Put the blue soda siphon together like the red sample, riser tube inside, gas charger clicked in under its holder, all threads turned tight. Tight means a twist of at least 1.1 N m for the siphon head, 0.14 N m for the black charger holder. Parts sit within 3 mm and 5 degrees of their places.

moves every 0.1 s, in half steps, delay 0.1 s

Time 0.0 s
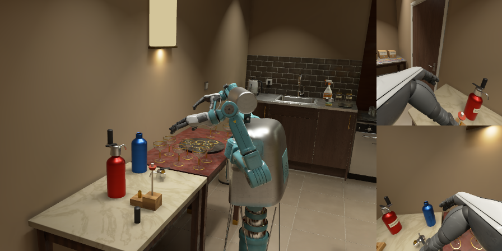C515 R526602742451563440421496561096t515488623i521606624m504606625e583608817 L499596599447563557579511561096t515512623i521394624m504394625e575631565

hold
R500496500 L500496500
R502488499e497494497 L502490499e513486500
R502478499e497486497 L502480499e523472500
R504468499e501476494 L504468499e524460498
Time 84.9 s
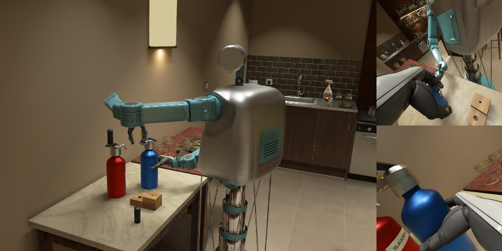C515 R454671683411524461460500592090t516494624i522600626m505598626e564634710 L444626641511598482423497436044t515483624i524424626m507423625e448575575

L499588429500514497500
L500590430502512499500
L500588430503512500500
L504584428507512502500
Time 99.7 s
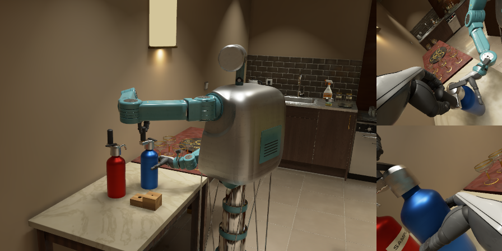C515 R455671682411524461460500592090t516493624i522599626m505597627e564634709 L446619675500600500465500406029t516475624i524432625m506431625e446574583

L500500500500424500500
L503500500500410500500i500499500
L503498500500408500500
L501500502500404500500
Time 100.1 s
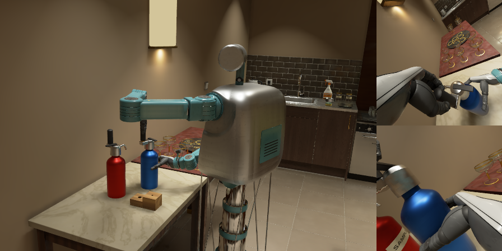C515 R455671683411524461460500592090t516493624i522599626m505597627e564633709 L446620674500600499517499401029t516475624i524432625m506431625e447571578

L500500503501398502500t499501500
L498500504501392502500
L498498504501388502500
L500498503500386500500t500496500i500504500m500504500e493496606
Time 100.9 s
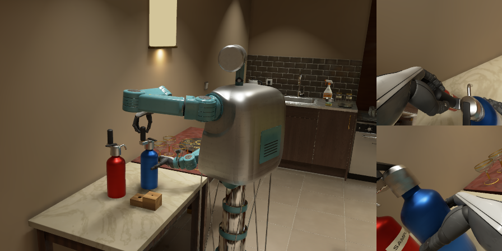C515 R454671683411524461460500591090t516493624i522599626m505597627e564634710 L446619675500600500600500499023t515473624i524435626m506434626e445568606

L499502496499608498500t503474491i498512496m500512495
L499500498500614500500m500512495
L499500498500612500500t500477492i498513496m499513495
L499500498500610500500t500479493i498512496m499512496
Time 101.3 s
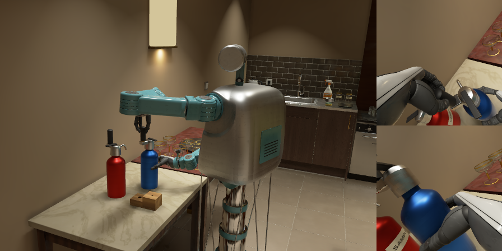C515 R455671683411524461460500592090t516493624i522599626m505597627e564634710 L447620674500600499574499433019t517470624i524436625m506435625e445567589

L499500498502602499500t499482494i498511497m500511496
L497500500502594499500t499484495i498509497m500509497
L497500500502590499500t499487496i499507498m500507497e501502494
L497500500502590499500t499488497m500506498
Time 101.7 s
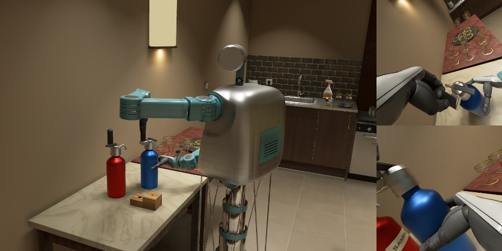C515 R455671683411524461460500592090t516493624i522599626m505597627e564634710 L446620674499600499512499401020t517470624i524436625m506435625e447569578

L497500500500592497500t498490497i499507498e492520532
L497500500499602498500
L496500501499610498500t498490497i499506498
L497500503502614499500
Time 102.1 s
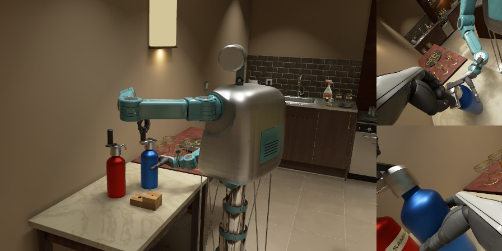C515 R455671683411524461460500592090t516493624i522599626m505597627e564634710 L446620674499600499446499416020t516470624i524436625m506435625e446572585

L498500501502616499500t499492498i499505499m500505498
L498500501500616500500t500497500i500502500m500502500
L498500501497600500500t500501500i500499500m500499500e512494604
L498500501498524501500t500501500i500499500
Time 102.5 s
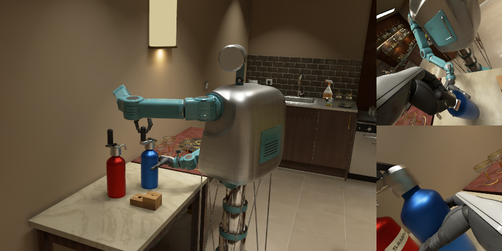C515 R455671683411524461460500592090t516493624i522599626m505597627e565634710 L446620675500600500402500481022t516471624i524435626m506434626e445575605

L499500498498440501500t500502500i500498500m500498500
L498500494500394500500t500502500i500498500m500497500e492498391
L497500497502384499500t500502500i500498500
L498500501502384499500i499498500
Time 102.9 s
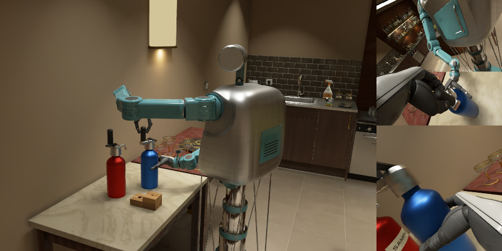C515 R455671683411524461460500592090t516493624i522599626m505597627e565634710 L446620674499600499417499445027t516473624i524432626m506430626e445575600

L501502502500386500500i499499499
L503500500503394500500e512480429
L503498500503402500500
L501498502502408499500
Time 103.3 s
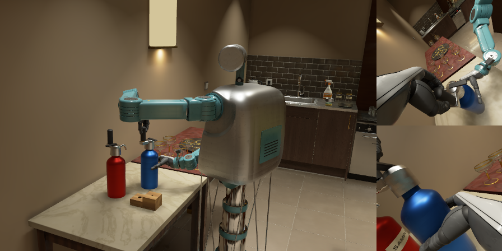C515 R455671683411524461460500592090t516493624i522599626m505597627e565634710 L446620674499600499480499402029t516474624i524431625m506430626e446572582

L501500502502408499500t500501500i500500501
L501500502500406500500
R503506500 L501500502501400502500
L500500503501394502500
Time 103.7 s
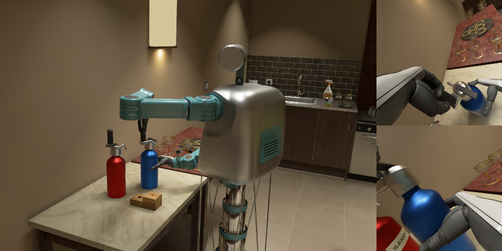C515 R455671683411524461460500592090t516493624i522599626m505597627e564633709 L447620674500600499544499410029t516475624i524430626m506430626e447570579

L497500503503388500500
L497500503500386500500t499498500i500504500m501503500
L500500503500386500500t499495500i500506500m501506500e498496612
L501500502498394501500e504488604
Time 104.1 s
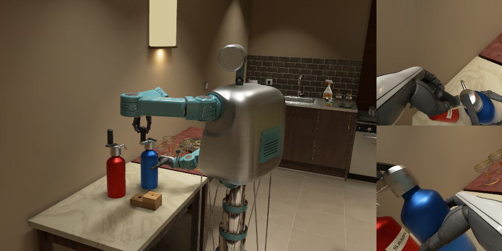C515 R455671683411524461460500592090t516493624i522599626m505597627e564633709 L446620674501600500595499468027t515474624i524433626m506432626e445570594

L500500500498466501500t501492498i500505498m500504498
L500500500498552501500t503481494i499509497m499508496
L499502496499602498500t504477492i498511496m499510495e497498400
L499500498500608500500t502479493i498510497
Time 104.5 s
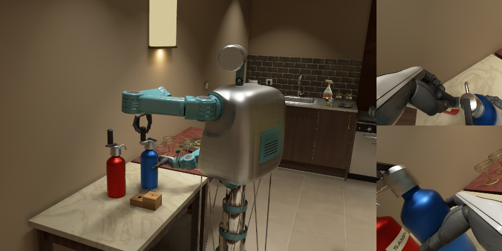C515 R455671683411524461460500592090t516493624i522599626m505597627e564634710 L446620674500600500596500473020t516471624i524436625m506435625e445569602

L498498501500574500500i498511497
hold
L498498501502506499500m500509497
Lt499481494m500508497
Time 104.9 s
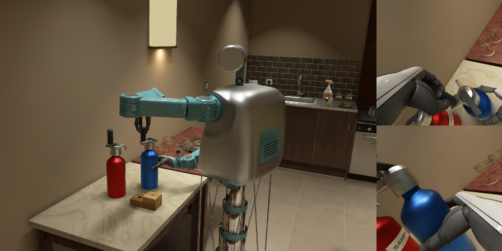C515 R455671682411524461460500592090t516493624i522599626m505597627e565634710 L447620674500600499576500436020t517471624i524436625m506436625e445569588

Lt499482494i499510497
L498500501500520500500t499484495i499509497m500507497
L498500501499562498500t499485496i499508498m500506498
L497500500499592498500t499486496i499507498m500505498e510500446
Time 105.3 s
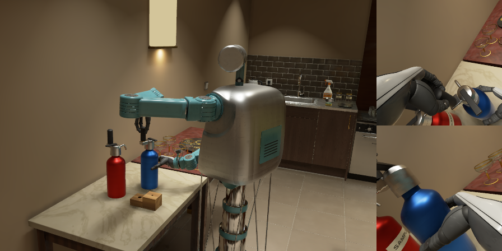C515 R455671682411524461460500592090t516493624i522599626m505597627e565634710 L447620674500600500569500428020t516471624i524436625m506436625e446569586

Rt498536502m499482499 L497500500500598500500t499486496
L498500501501594502500t499487496
L498500501502592499500
L497500503502592499500i498506498
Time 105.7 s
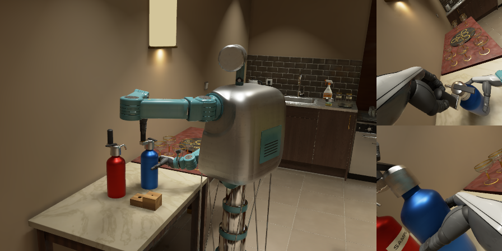C515 R455671682411524461460500592090t516493624i522599626m504597627e565634709 L446620674500600499508499400020t516471624i524436625m506435625e447570578

L497500503500596500500
L497500503498604501500
L498500501499612498500t499485496i499509498m500507498
L498500501499616498500t499483495i499510497
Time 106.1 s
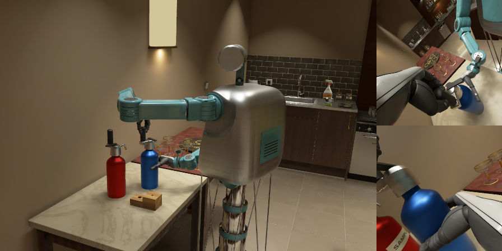C515 R455671682411524461460500592090t517493624i521599626m504597627e565634709 L446620674499600500442499419021t516471624i524435625m506435625e446573586

L500500503499616498500t499490497i499506498m500505498
L501500502497616500500t500499500i499501500m500501500
L501500502497584500500t500501500i499499500m500500499
L500500500498500501500t500502500i500499500m500499500
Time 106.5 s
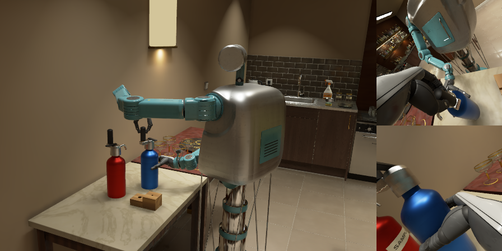C515 R455671682411524461460500592090t517493624i521599626m504597627e565634709 L446620675500600501401500485022t516471624i524434626m506435626e445576607

L499502498498424501500t499502500i500499500m500498500e491498425
L498502494498390501500t500502500i500498500m500497500
L500500497499384498500
L501500502499384498500i499500499
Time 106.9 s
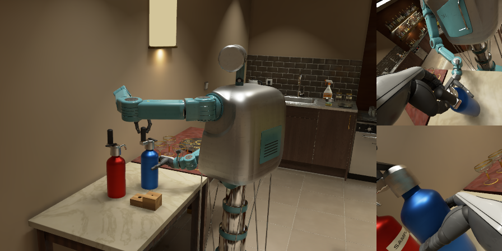C515 R455671682411524461460500592090t517493624i521599626m504597627e565634710 L446620674499600500420499439027t516474624i524431626m506432625e445575598

L503502500502388499500e510482417
Rt496536502 L502500499502398499500t500501500
L502500499502406499500
L503500500502408499500t499501500
